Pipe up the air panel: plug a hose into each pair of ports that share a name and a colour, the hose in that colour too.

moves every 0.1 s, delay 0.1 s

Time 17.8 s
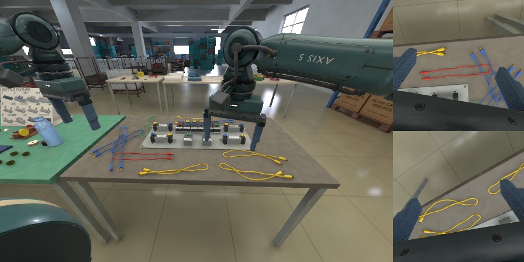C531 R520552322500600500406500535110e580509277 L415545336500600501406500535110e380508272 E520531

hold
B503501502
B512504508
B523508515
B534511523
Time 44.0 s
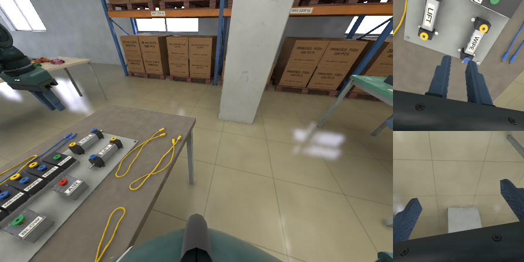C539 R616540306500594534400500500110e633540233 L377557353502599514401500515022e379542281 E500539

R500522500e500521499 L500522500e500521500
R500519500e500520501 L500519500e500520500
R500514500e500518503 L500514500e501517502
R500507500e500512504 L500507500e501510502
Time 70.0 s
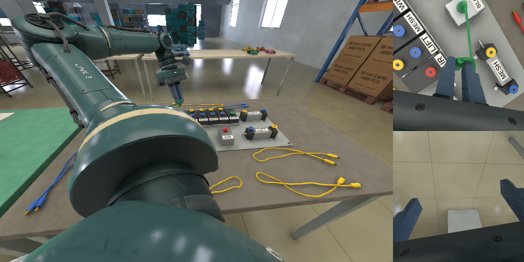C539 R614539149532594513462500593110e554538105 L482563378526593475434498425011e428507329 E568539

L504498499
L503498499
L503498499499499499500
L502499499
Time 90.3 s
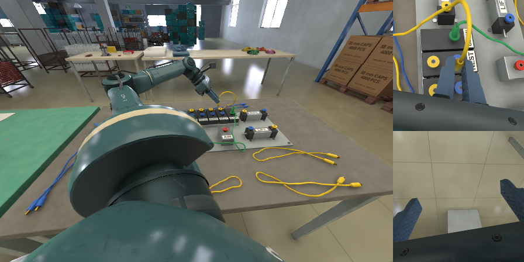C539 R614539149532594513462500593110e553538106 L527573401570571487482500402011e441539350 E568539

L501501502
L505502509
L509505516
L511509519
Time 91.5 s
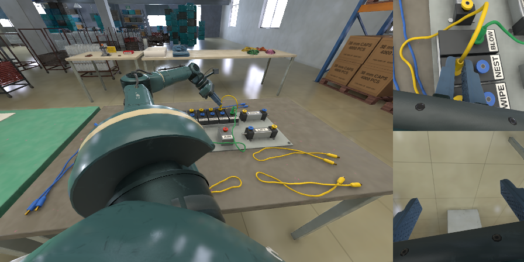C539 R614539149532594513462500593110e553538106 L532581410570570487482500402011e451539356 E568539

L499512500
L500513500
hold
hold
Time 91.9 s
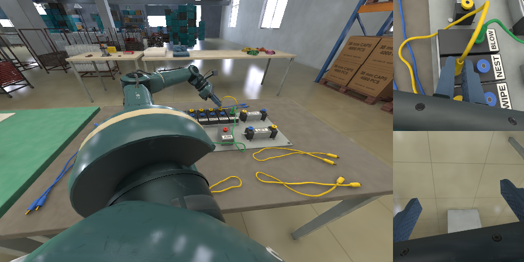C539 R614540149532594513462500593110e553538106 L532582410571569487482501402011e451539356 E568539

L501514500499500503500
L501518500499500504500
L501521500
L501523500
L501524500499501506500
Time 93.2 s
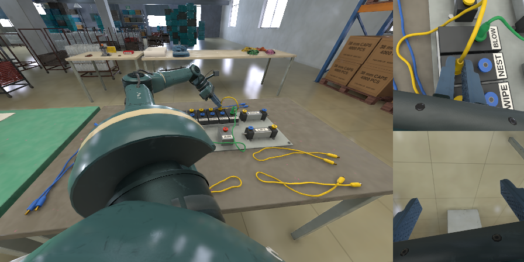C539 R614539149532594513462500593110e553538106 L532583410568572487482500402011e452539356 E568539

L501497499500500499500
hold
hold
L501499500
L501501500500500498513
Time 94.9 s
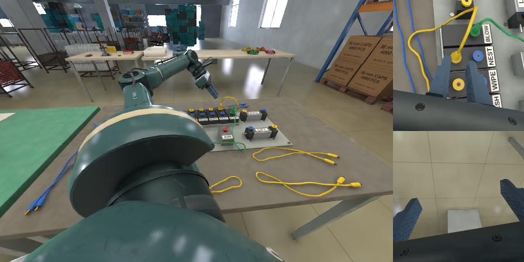C539 R614539149532594513462500593110e553538106 L523569411558581490482500402021e451538356 E568539

L464485506503500517500
L460490506503500517500
L456495506503500518500
L452499507503501518500
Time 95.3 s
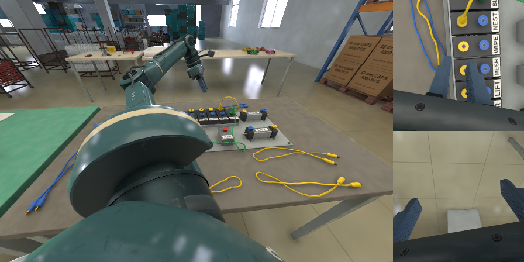C539 R614539149532594513462500593110e553538106 L506564414535594494482500402021e452538356 E568539

L452501507503501517500
L452502507504500518500
L454506507504500518500
L458512506503500518500
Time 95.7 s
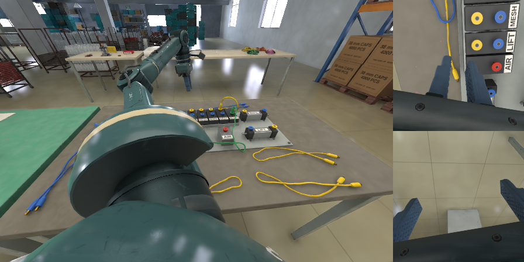C539 R614539149532594513462500593110e553538106 L486565417510600499481501402021e450537355 E568539

Re500499500 L463523505503500517500e490503495
L468532505503501517500
L477537503503501515500
L485539502503500513500
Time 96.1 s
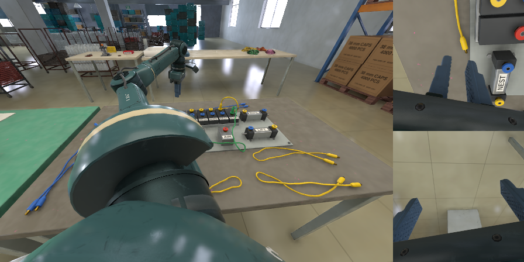C539 R614539149532594513462500593110e553538106 L472578419485599504481501402021e445538353 E568539

L493534501502500510500
L497527500501500507500
L499515500501500504500
hold
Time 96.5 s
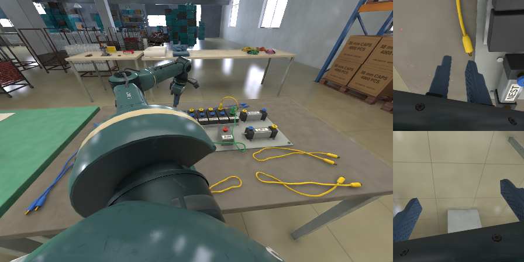C539 R614539149532594513462500593110e553538106 L470589420473596506481501402021e445538352 E568539

hold
hold
hold
L500502499500498504503
L501505498501496508500
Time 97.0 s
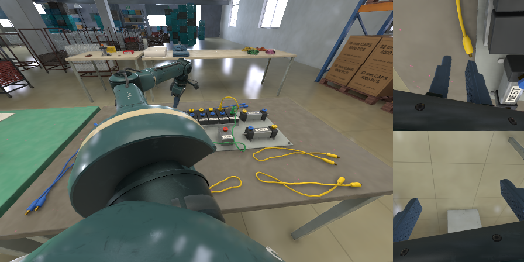C539 R614539149532594513462500593110e553538106 L470590420471596506482501402023e446538353 E568539

L501508498501495511500
L500509497501494514500
L500509497502493515500
L500509497502493515500
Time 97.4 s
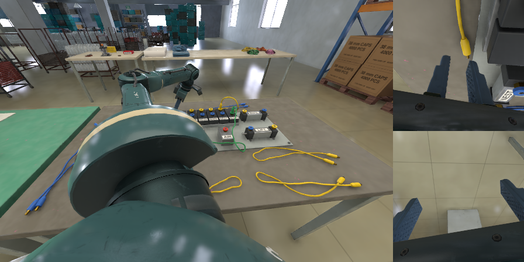C539 R614539149532594513462500593110e553538106 L470593418453588504491500400024e452539356 E568539

L499509498501494513500
L499509498501495511500
L500511499501497507500
L501512500
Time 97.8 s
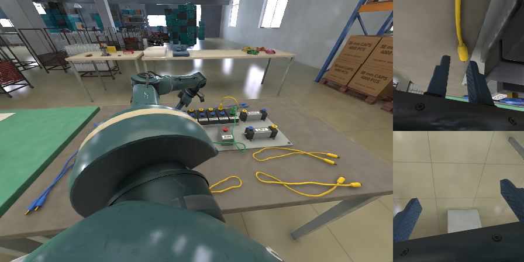C539 R614539149532594513462500593110e553538106 L470598418439579502498501400024e458541358 E568539

L500508501
L500503503
L500501505
L501501506
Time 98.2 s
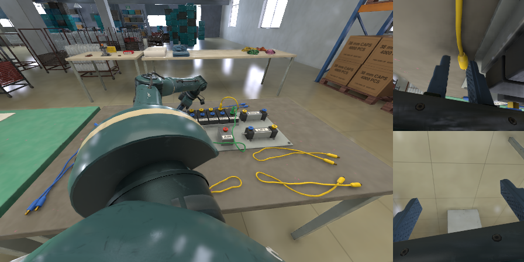C539 R614539149532594513462500593110e553538106 L470600419439579502498501400024e460542359 E568539

L500502503
L500504500
L500505499
L500504499
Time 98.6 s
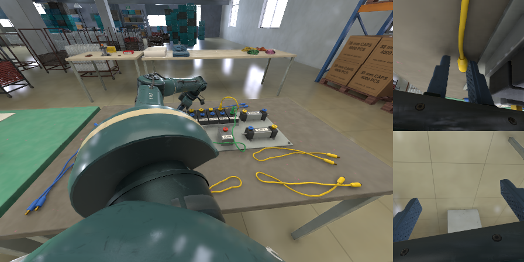C539 R614539149532594513462500593110e553538106 L470601419439579502498501400024e461542359 E568539

hold
hold
L500501500500500500476
hold
hold
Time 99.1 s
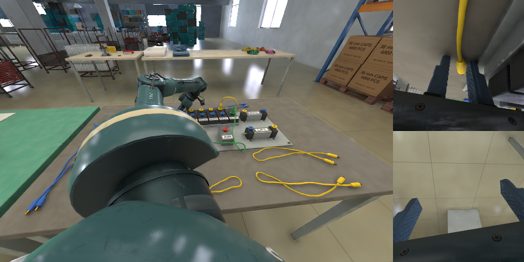C539 R614539149532594513462500593110e553538106 L470602419439579502498501400017e461542359 E568539

hold
hold
hold
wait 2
L500487500
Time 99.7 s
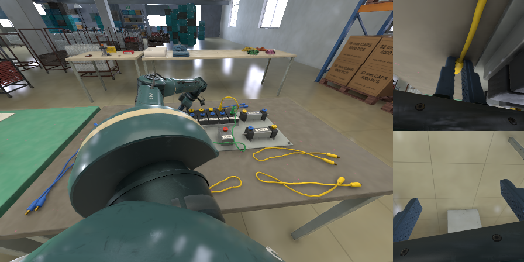C539 R614539149532594513462500593110e553538106 L470602419439579502498501400011e461542359 E568539

L499472500
L497459498
L497455497500500499500
L496464497500500498500
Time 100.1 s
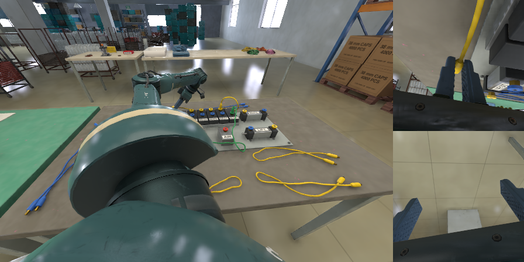C539 R614539149532594513462500593110e553538106 L469586418440580502498501400011e457540358 E568539

L497478497499500497500
L497485497499499496500
L497486497500499495500
L497486497500500495500e493495497
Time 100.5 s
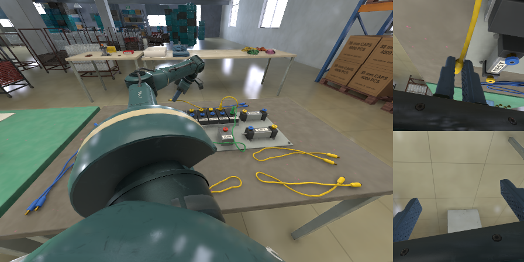C539 R614539149532594513462500593110e553538106 L468578417445583501499501400011e454539356 E568539

L497485497500500495500
L495480495500500492500
L490471490500500486500e478481487
L486469486499500482500e469474480
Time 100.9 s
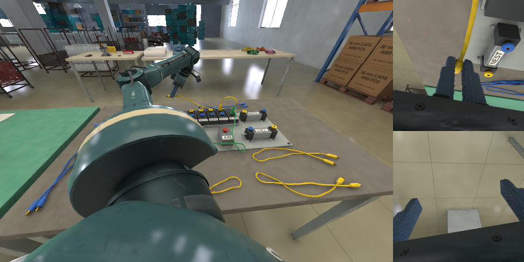C539 R614540149532594513462500593110e553538106 L465569415456590501499501400011e447534353 E568539

L484472484500500481500e467473477
L482480482500500480500e465475472
L481489481499500481500e467479469
L480494480499500481500e469482468
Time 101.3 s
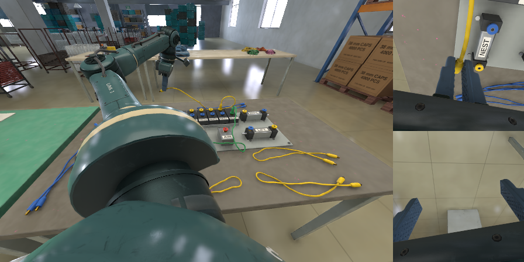C539 R614539149532594513462500593110e553538106 L457560407483599501499501400011e433523342 E568539

L480498480500500481500e471488468
L479500479500500481500
L479500479499500481500
L479500479499500481500
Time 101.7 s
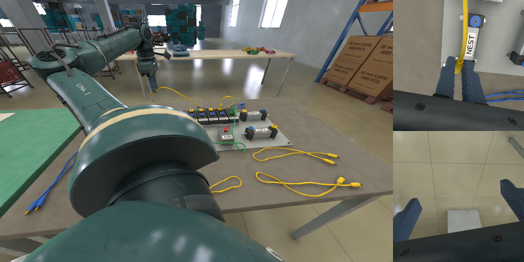C539 R614539149532594513462500593110e553538106 L448560398512599501499501400011e420523328 E568539

L479501480499500482500
L480502480500500482500
L481503481500500482500
L482505482499500481500
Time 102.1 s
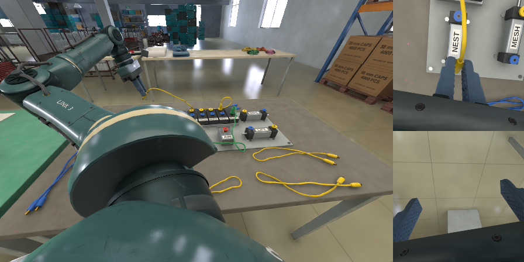C539 R614539149532594513462500593110e553538106 L440560390538592501499501400011e412531318 E568539

L483508484499500481500
L485511486499500482500
L487512487500500482500
L490514489500500482500
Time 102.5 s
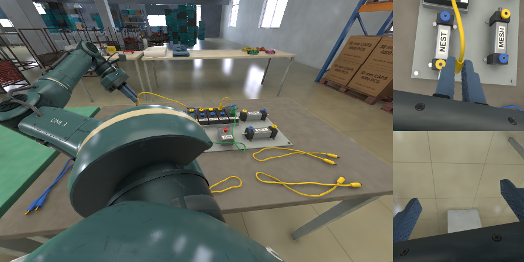C539 R614539149532594513462500593110e553538106 L433565383563578500499500400011e409541312 E568539

L492516492500500483500
L494516495499500486500
L497514497499500489500
L499509499500500493500
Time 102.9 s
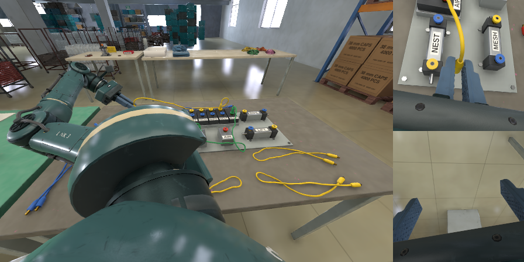C539 R614539149532594513462500593110e553538106 L430572380579562499499500400011e410551311 E568539

hold
L500500500500500499500
hold
L500500500
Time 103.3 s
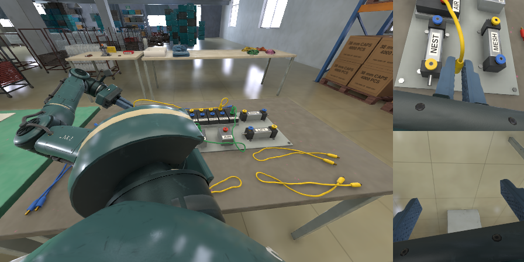C539 R614539149532594513462500593110e553538106 L430572380580559499499500400011e410552311 E568539

hold
L502501504
L505502510
L507504516
L509507520
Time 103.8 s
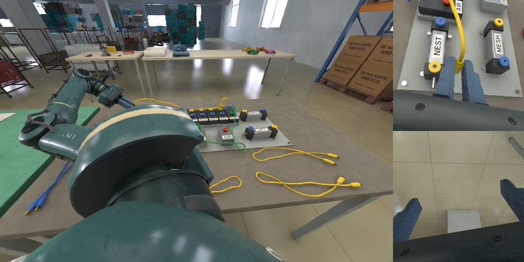C539 R614539149532594513462500593110e553538106 L432573384580559499499500400011e411552314 E568539

L509509519
L507511515
L503511509
L502510504
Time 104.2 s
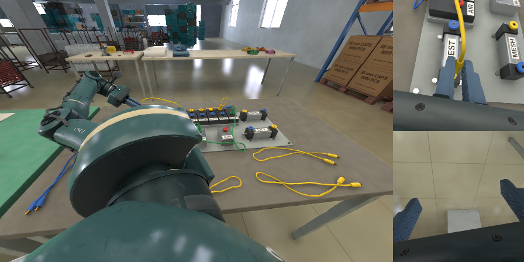C539 R614539149532594513462500593110e553538106 L435578391581559499499500400011e414553321 E568539

L501508502
L500506500
L499505500
L499505500
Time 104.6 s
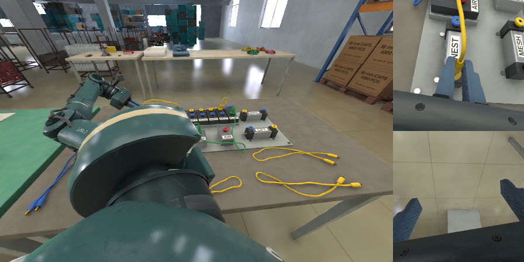C539 R614539149532594513462500593110e553538106 L435581391580559499499500400011e415554321 E568539

L500507500
L500511500
L500512500
hold
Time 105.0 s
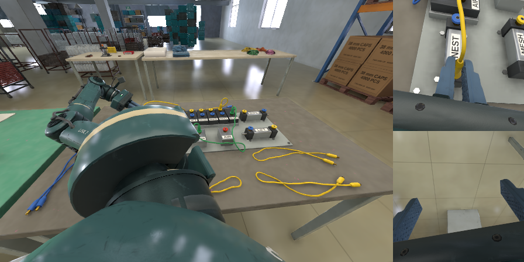C539 R614540149532594513462500593110e553538106 L435583392581558500499501400011e415555321 E568539

hold
L500513500498500503500
L501517500497500504500
L501520500
L500523500
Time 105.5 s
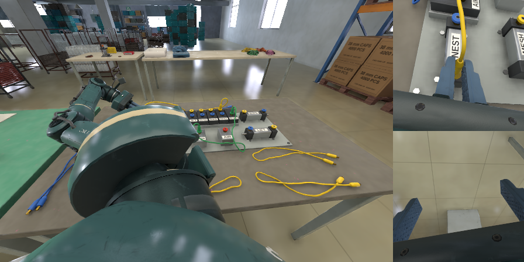C539 R614540149532594513462500593110e553538107 L435583392582558500499501400011e415556322 E568539

L500523500497500505500
L500523500497500509500
L501523500497500512500
L501522500497499512500
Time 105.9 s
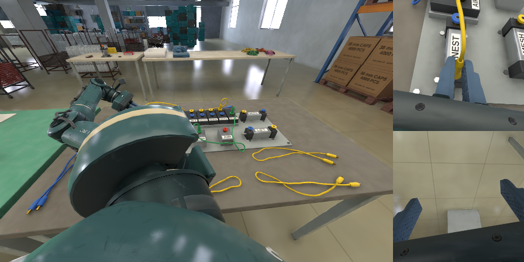C539 R614540149532594513462500593110e553538107 L436583392580560500499502400011e415555322 E568539

L501516500497499506500
L500509500497500500500
L500505500498500498500
L500502500499500498500
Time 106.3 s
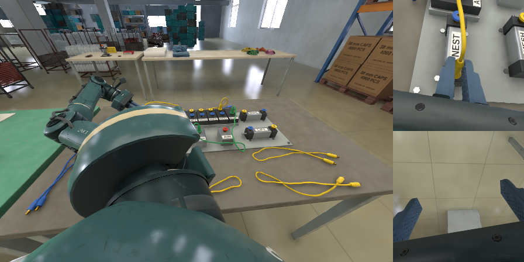C539 R614540149532594513462500593110e553538106 L435583392580560499499500400011e415555321 E568539

L500501500
hold
hold
L501507499502500503500
L502514499503500504500
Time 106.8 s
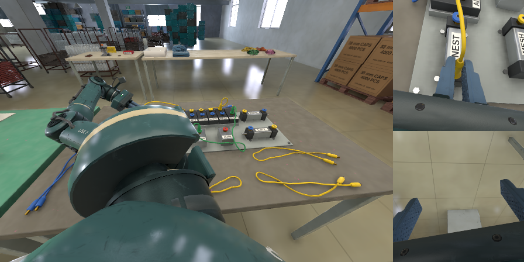C539 R614539149532594513462500593110e553538106 L435583391580560500499500400011e415555320 E568539

L501519500500500502500
L500523501496500500500
L500524501493500503500
L500524501492500509500
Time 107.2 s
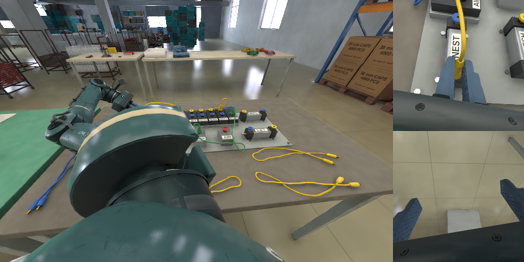C539 R614540149532594513462500593110e553538107 L436583392582557501499503400011e416556323 E568539

L501524501496500512500
L502524500500499512500
L501524500502499507500
L500522499501500502500
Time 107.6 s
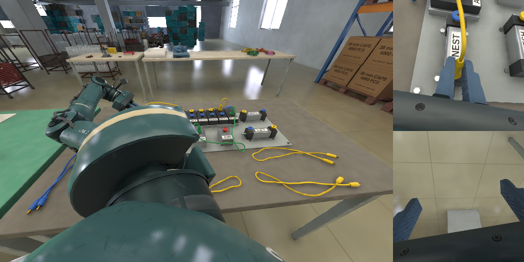C539 R614540149532594513462500593110e553538107 L436583392578562502500503400011e414556321 E568539

L500514500498500501500
L500505500495500501500
L500503501495500501500
hold
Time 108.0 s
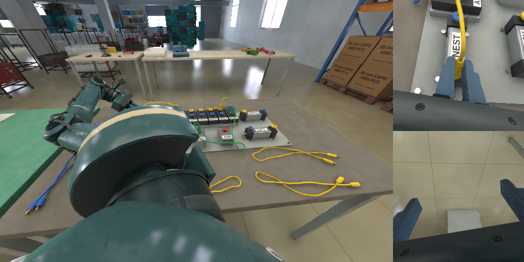C539 R614539149532594513462500593110e553538106 L435583391580560501500502400011e415555320 E568539

hold
hold
L500501500499500500500
L500498500499500499500
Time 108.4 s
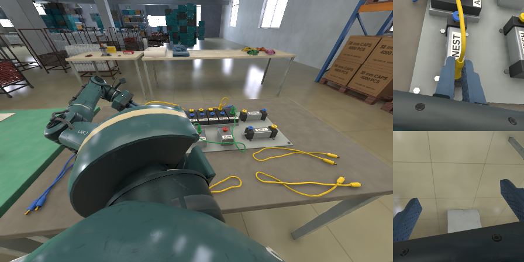C539 R614539149532594513462500593110e553538106 L436583392580560500500500400011e415555321 E568539

hold
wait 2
L500500500
L500501500500500500513
L500502500
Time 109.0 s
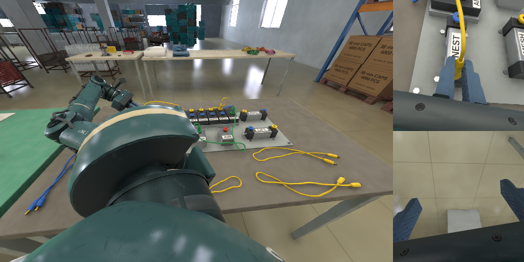C539 R614539149532594513462500593110e553538106 L436583391580560499499500400014e415555321 E568539

hold
hold
L499499500
L497496500
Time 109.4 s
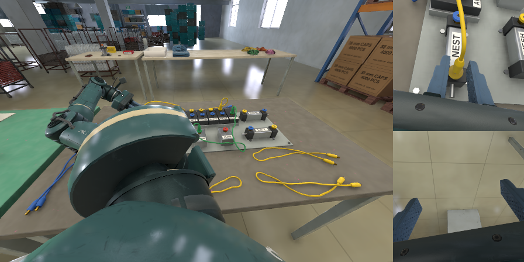C539 R614539149532594513462500593110e553538106 L436583391580560499500500400024e415555321 E568539

L495492500
L490489500
L485487500500500500510
L479484500
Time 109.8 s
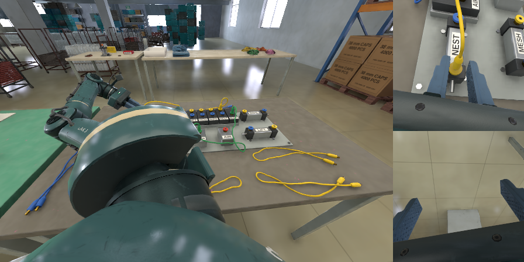C539 R614539149532594513462500593110e553538106 L431579391580560499499500400026e415552323 E568539

L475482500
L478483500e507477516
L484488499499501499500e508470517
Re500501501 L487491500500500500500e509471514
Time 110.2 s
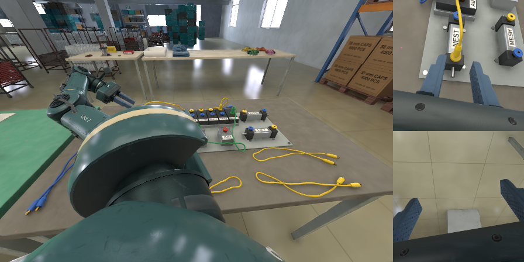C539 R614540149532594513462500593110e553538106 L422572391581559498499499400034e419542329 E568539

L492494501e505483508
hold
hold
L500501500
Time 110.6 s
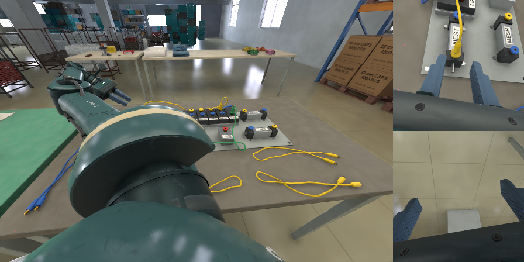C539 R614539149532594513462500593110e554538106 L420570392580560499499500400034e420536331 E568539

hold
hold
hold
L500501500
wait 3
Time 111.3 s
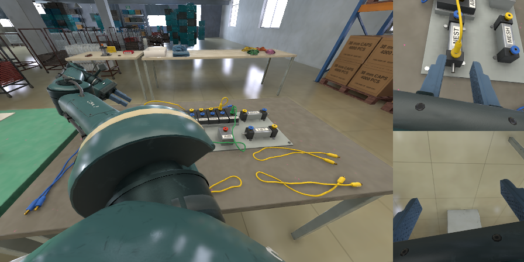C539 R614539149532594513462500593110e553538106 L420570392580560500499500400034e420537331 E568539

L504505500500500508487
L509509500500500514500
L514510499501500510500
L518512500500500504500
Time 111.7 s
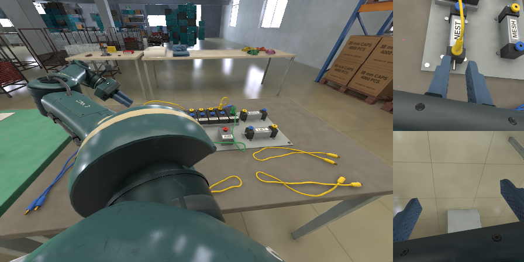C539 R614539149532594513462500593110e553538106 L424573392572570500499500400021e415533324 E568539

L519513500
L518513500
L516513500
L513512500
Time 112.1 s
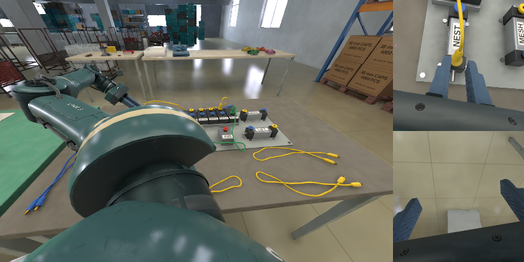C539 R614539149532594513462500593110e553538106 L432579392571570499499500400021e413534320 E568539

L510510500
L508508500
L504505500
hold
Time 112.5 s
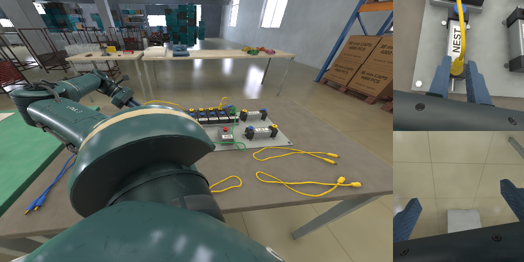C539 R614539149532594513462500593110e553538106 L435582391571570499499500400021e413536319 E568539

L500500500
L500500500501500500479
hold
L500500500500500500500
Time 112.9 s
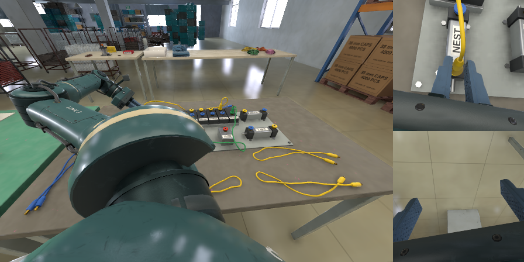C539 R614539149532594513462500593110e553538106 L435582391571570500499501400012e412536319 E568539

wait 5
L500499500
hold
hold
L499505501500500494500
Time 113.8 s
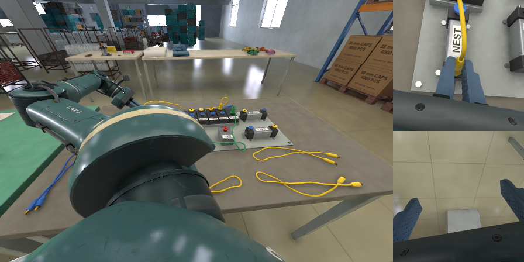C539 R614539149532594513462500593110e553538106 L435582391571570500499500400011e413535319 E568539

L498512501500500489500
L499518501500500492500
L500523501499500500500
L501523501498500506500
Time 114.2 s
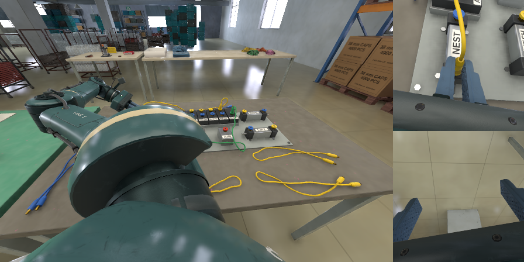C539 R614540149532594513462500593110e553538107 L435584392580560500500501400011e413542322 E568539

L500519501499500508500
L501519501499500511500
L501518501498500511500
L501511500498501506500
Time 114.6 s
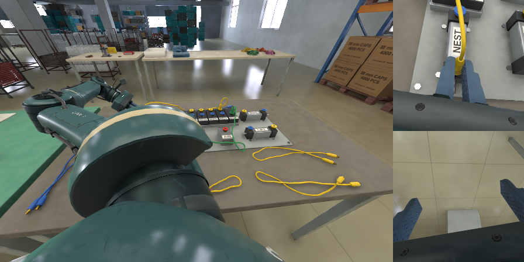C539 R614540149532594513462500593110e553538107 L435584392577564501500502400011e413540321 E568539

L500504501498501500500
L500500501498500498500
L500497501499500498500
L500496500
